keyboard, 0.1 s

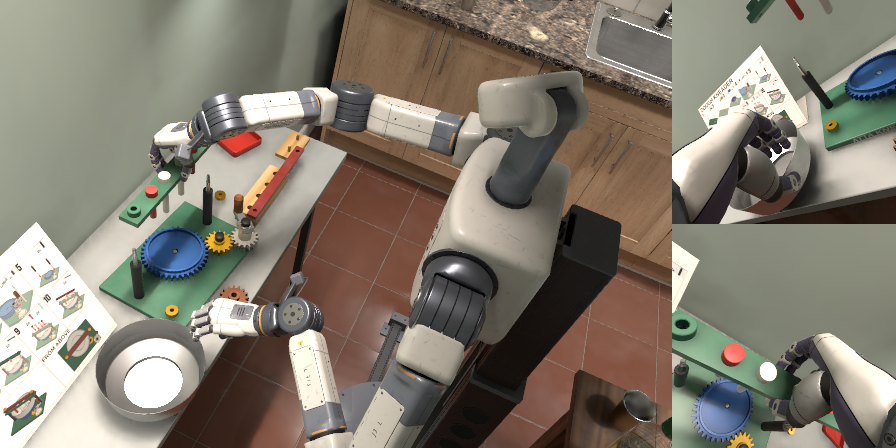R -184 920 922, -2 100 1, -90 -3 44, 35, tips 12 22 124, 24 72 125, 6 73 125, -10 43 56, -22 42 51. L -62 1106 669, -38 92 5, 91 38 -18, 33, tips 15 -23 124, 21 -71 125, 4 -72 125, -12 -72 122, -28 -74 109. Base. Camera 1227, 13 74 66, 99 -17 0

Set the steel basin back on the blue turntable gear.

R> x15 L> s15 i1 q2 j1 x3 thumb -1 8 2 index 0 -5 1 middle 0 -1 1
